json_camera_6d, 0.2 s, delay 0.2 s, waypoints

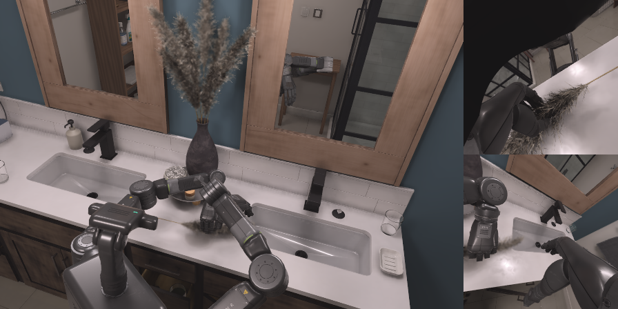R 0 230 1265, -6 81 58, 74 -36 58, 96, tips 15 -12 123, 21 106 124, 4 106 125, -13 107 122, -28 104 102. L -109 311 1493, -6 81 58, 19 -56 80, 18, tips 15 -28 124, 20 -62 125, 4 -60 126, -13 -58 122, -28 -57 109. Camera 1182, 6 -81 -58
{"right": {"position": [0.000, 0.230, 1.265], "rotation": [-0.675, -0.460, 0.576, 0.735, -0.358, 0.576], "gripper": 0.096, "thumb": [0.015, -0.012, 0.123], "index": [0.021, 0.106, 0.124], "middle": [0.004, 0.106, 0.125], "ring": [-0.013, 0.107, 0.122], "little": [-0.028, 0.104, 0.102]}, "left": {"position": [-0.109, 0.311, 1.493], "rotation": [-0.980, -0.155, 0.123, 0.190, -0.564, 0.803], "gripper": 0.018, "thumb": [0.015, -0.028, 0.124], "index": [0.020, -0.062, 0.125], "middle": [0.004, -0.060, 0.126], "ring": [-0.013, -0.058, 0.122], "little": [-0.028, -0.057, 0.109]}}

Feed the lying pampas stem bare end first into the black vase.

{"right": {"position": [0.001, 0.231, 1.265], "rotation": [-0.675, -0.461, 0.576, 0.735, -0.359, 0.575], "gripper": 0.096, "thumb": [0.015, -0.012, 0.123], "index": [0.021, 0.106, 0.124], "middle": [0.004, 0.106, 0.125], "ring": [-0.013, 0.107, 0.122], "little": [-0.028, 0.104, 0.102]}, "left": {"position": [-0.125, 0.228, 1.438], "rotation": [-0.980, 0.072, 0.187, 0.086, -0.691, 0.718], "gripper": 0.004, "thumb": [0.013, -0.039, 0.121], "index": [0.021, -0.056, 0.123], "middle": [0.004, -0.057, 0.124], "ring": [-0.013, -0.056, 0.121], "little": [-0.028, -0.058, 0.109]}}
